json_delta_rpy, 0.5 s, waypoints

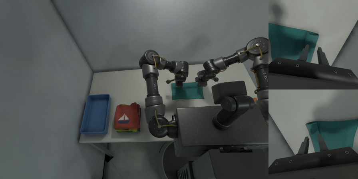R 523 -87 58, 36 3 -93, -93 2 -36, 30. L 531 74 57, 36 -4 -93, 93 -2 36, 30. Base. Camera -182 278 1074, 55 13 -83, 1 -99 -14

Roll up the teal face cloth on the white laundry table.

{"right": {"position": {"x": 34.0, "y": -0.1, "z": -4.2}, "rotation": {"roll": -2.0, "pitch": 31.1, "yaw": -0.8}}, "left": {"position": {"x": 33.9, "y": -0.6, "z": -4.1}, "rotation": {"roll": 3.4, "pitch": 31.1, "yaw": 1.2}}}
